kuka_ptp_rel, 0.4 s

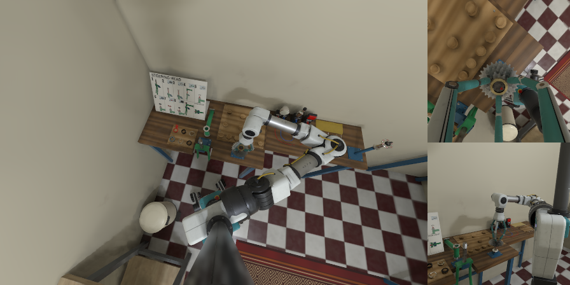R joints 48 89 -38 134 -88 94 73, 313 -318 899, 0 0 -100, -88 47 0, 46, tips 0 -30 200, 26 15 200, -26 15 200. Torso joints 284. Base. Camera 106 -33 1782, 33 -14 -93, -41 -91 0

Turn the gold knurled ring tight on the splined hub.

PTP_REL {A1 -0.77, A2 0.01, A3 0.88, A4 0.04, A5 0.19, A6 0.13, A7 -47.71}
